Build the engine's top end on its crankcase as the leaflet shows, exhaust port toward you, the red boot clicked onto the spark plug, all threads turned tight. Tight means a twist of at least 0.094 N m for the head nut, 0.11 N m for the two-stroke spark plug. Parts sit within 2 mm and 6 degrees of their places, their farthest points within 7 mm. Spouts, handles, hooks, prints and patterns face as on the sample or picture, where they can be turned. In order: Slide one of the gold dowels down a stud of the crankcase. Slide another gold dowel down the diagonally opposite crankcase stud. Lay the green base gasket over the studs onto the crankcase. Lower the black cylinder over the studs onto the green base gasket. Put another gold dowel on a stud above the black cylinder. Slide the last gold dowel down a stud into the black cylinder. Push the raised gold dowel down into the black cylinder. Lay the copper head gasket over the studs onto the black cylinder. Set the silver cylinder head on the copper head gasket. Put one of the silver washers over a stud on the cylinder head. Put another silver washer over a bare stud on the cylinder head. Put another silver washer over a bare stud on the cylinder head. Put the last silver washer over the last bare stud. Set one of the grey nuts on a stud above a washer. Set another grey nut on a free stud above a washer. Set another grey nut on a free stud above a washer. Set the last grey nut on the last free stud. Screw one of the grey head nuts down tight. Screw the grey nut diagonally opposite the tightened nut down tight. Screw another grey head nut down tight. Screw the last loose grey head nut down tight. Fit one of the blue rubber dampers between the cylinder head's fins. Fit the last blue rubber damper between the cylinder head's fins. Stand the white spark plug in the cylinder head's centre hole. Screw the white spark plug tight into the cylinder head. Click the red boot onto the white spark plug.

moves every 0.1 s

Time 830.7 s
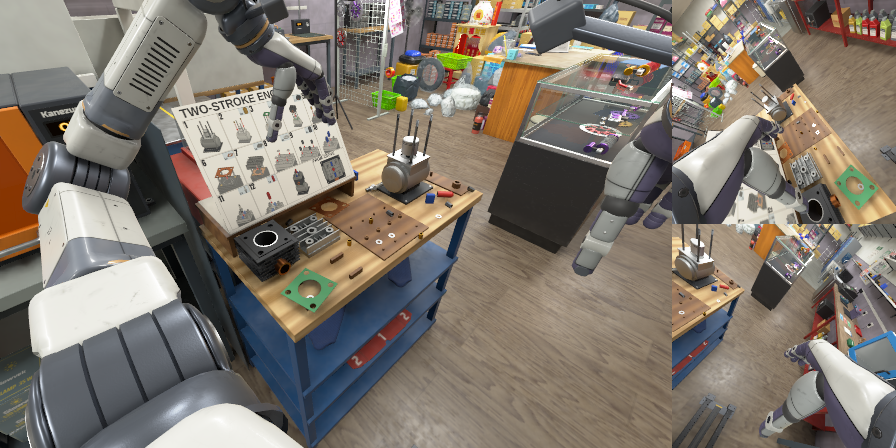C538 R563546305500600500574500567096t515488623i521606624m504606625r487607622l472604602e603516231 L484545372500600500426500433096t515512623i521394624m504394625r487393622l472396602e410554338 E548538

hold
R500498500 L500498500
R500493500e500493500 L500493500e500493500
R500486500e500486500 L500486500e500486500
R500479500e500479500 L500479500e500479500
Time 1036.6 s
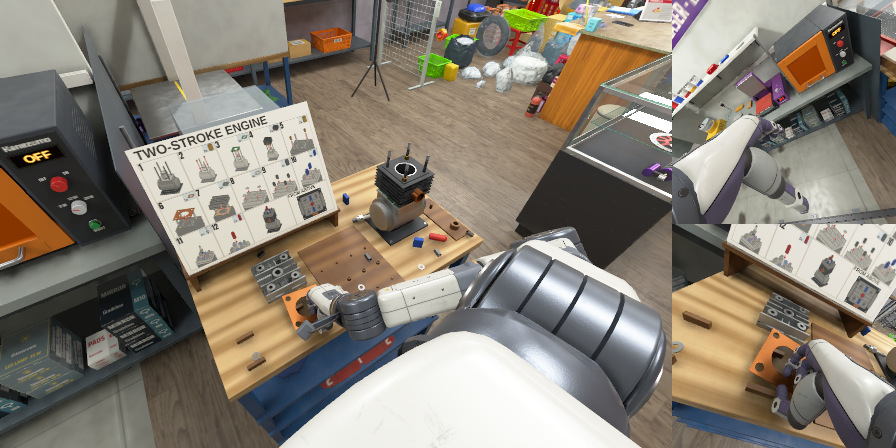C546 R486671332480598495456496590005t518532607i519560607m506545566r490542559l479540553e585599323 L355542209500600500570500429096t515512623i521394624m504394625r487393622l472396602e392551136 E456547

R499491501498496494500m500499501r500500501l500500501
R499489500498495493500
R499489497498495493500
R499493493498495494500
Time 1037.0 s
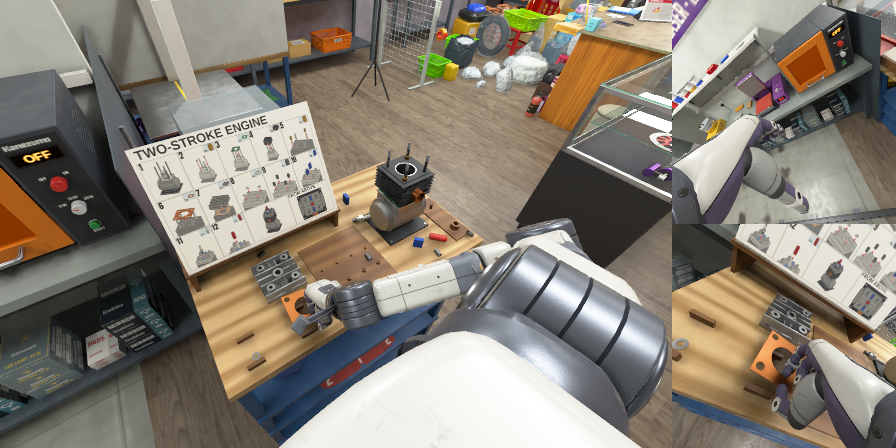C547 R486668331488599492452501588004t518532606i519560608m506544567r490542560l478540554e584598326 L355542209500600500570500429096t515512623i521394624m504394625r487393622l472396602e392551136 E456547

R498496489499497496500
R497498487499498497500
R497499486499498498500
R497500487499498498500
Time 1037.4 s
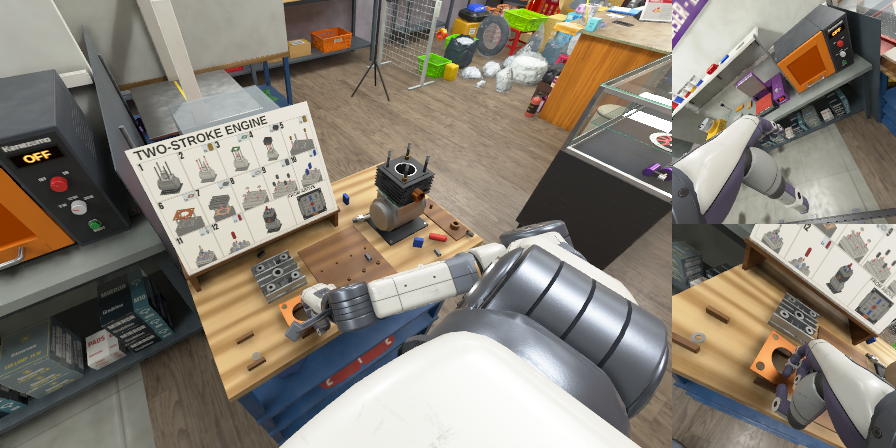C546 R486667327494599490448505585004t518532606i519560608m506544567r490542560l478540554e582599326 L355542209500600500570500429096t515512623i521394624m504394625r487393622l472396602e392551136 E456547

R498503489e495505500
R499504493500499499500
R499504497
hold
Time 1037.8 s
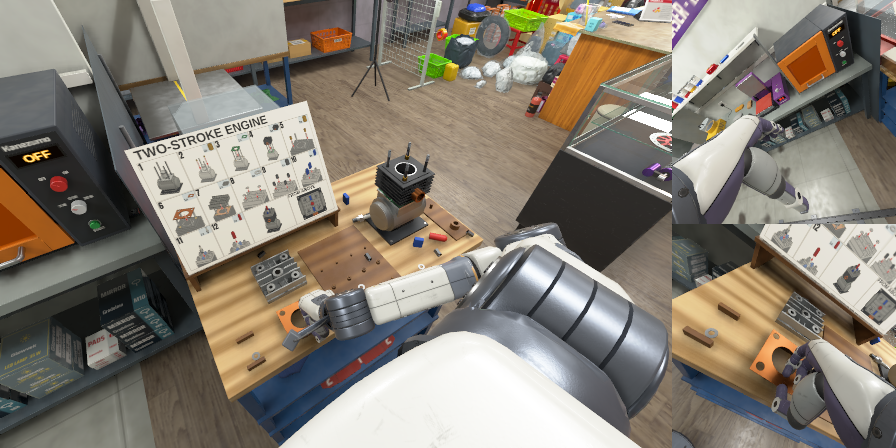C546 R485668324496599490447506585004t518532607i519559608m506544567r490542560l478540554e580601326 L355542209500600500570500429096t515512623i521394624m504394625r487393622l472396602e392551136 E456547

hold
hold
R500501500
R500502500
R500502500
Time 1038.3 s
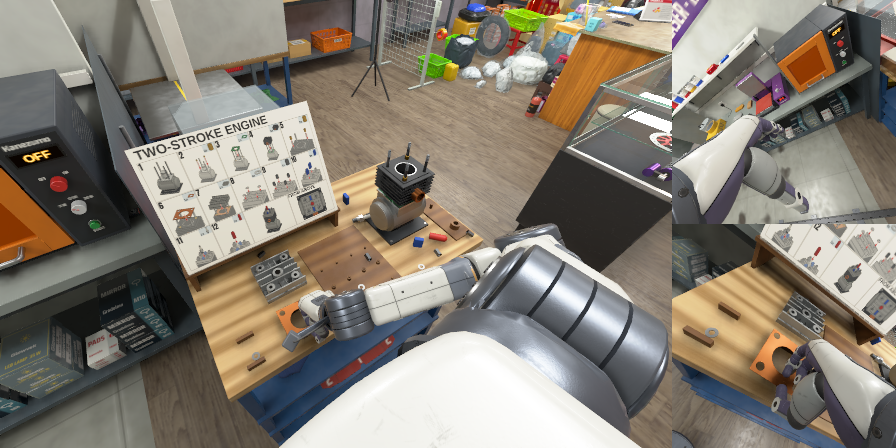C546 R485668324496599490447506585004t518532607i519559607m506544567r490542560l478540554e580601326 L355542209500600500570500429096t515512623i521394624m504394625r487393622l472396602e392551136 E456547

R500502500
hold
Rt500503497i500497499
hold
Rt500501499i500499500
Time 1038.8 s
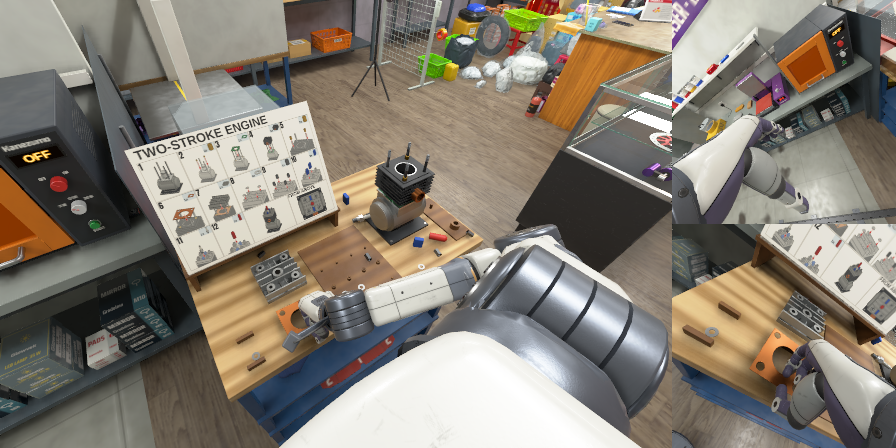C546 R485669324496599490447506585004t518532607i518559607m506544567r490542560l478540554e580601326 L355542209500600500570500429096t515512623i521394624m504394625r487393622l472396602e392551136 E456547

Rt501500500i501500500
Rt500497500i500502500
Rt500495500i500504500
Rt499490500i498511500m500500502r500499502l500500501
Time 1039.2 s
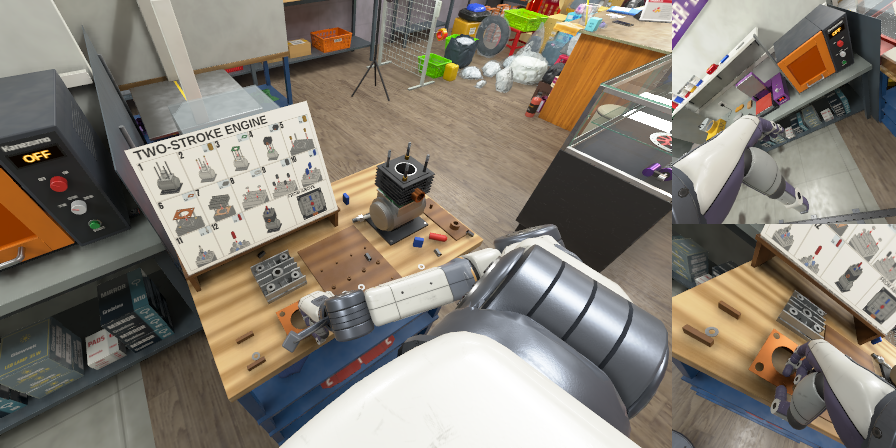C547 R485669324496599490447506585008t518529607i519561607m506544567r490542560l478540554e580601326 L355542209500600500570500429096t515512623i521394624m504394625r487393622l472396602e392551136 E456547

Rt499493500m500500504r500498503l500500502
Rm500500505r500498503l500500503
Rt499500499m500500505r500499503l500500502
Rl500500502
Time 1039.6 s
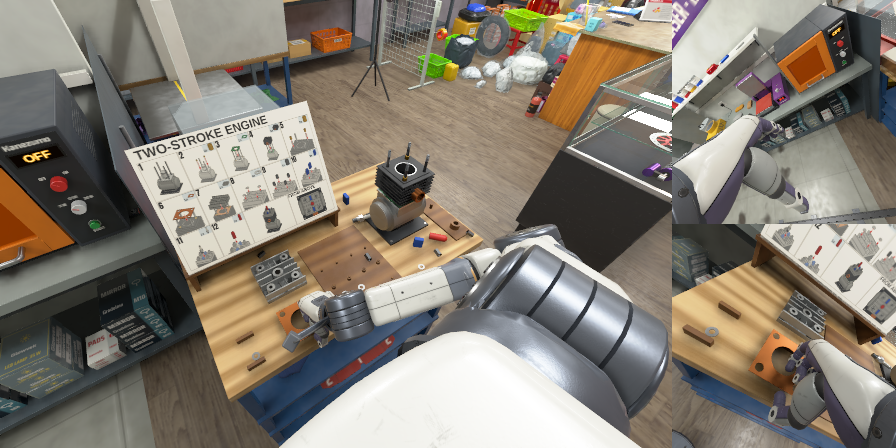C546 R485669324496599490447506585019t517523607i517571607m506543572r490540563l478540557e580601326 L355542209500600500570500429096t515512623i521394624m504394625r487393622l472396602e392551136 E456547

Rr500500502
R500497500m500500501r500501502l501499502
R500493500
R499490501501500499500
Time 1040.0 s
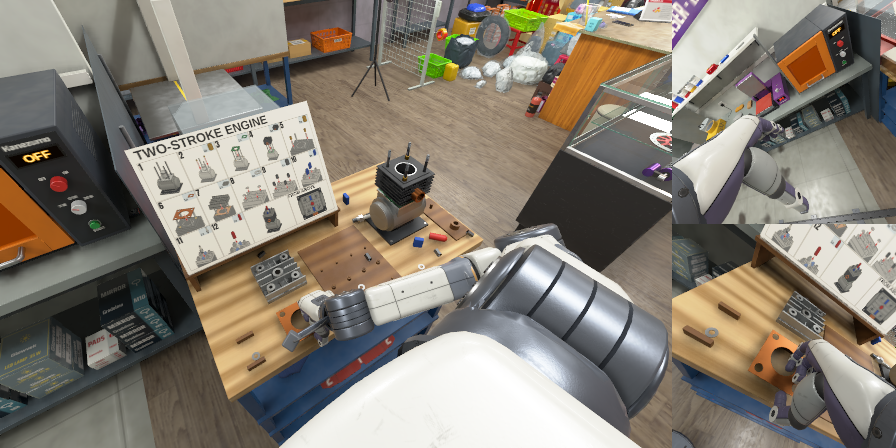C546 R485668324496599490447507585019t517523606i517571607m506543574r490540566l479540559e580601326 L355542209500600500570500429096t515512623i521394624m504394625r487393622l472396602e392551136 E456547

R497488502502500498500
R493488505505500495500
R488490508508500492500
R484492510510500490500
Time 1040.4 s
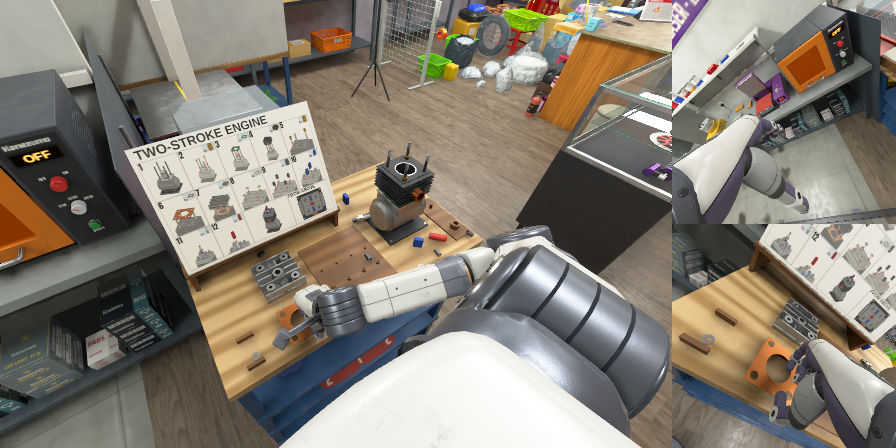C546 R483663326501600496447504585019t517523606i517571607m506543574r490541566l479539559e576604327 L355542209500600500570500429096t515512623i521394624m504394625r487393622l472396602e392551136 E456547

R484493510510500489500
R487495508509500491500
R491496506507500493500
R495498504
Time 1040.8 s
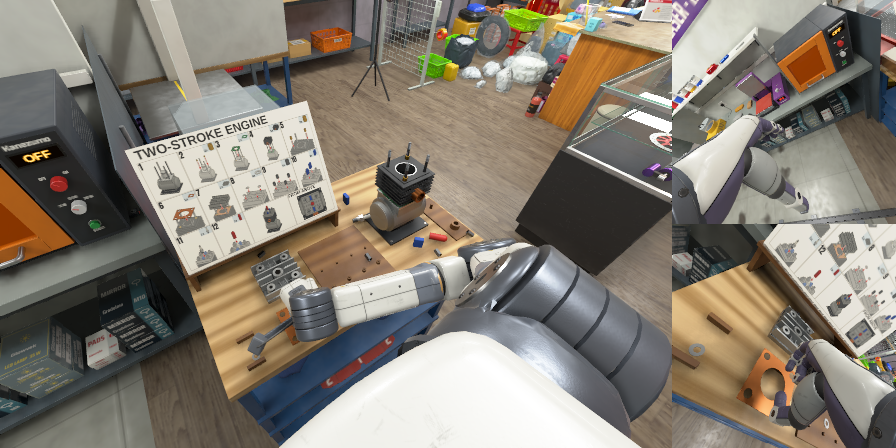C547 R479661329512599506448501585019t517523606i517571607m506543574r490541566l479539559e566611327 L355542209500600500570500429096t515512623i521394624m504394625r487393622l472396602e392551136 E456547

R498499502502500498500
hold
hold
Ri500500501
Rt501498504i499503506
